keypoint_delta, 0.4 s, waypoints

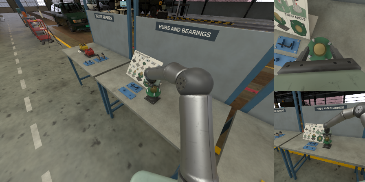R 145 538 673, 27 83 49, 87 0 -48, 72. Camera 698, 0 66 75, 100 0 0

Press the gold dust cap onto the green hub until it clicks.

R492428486499499500499499500
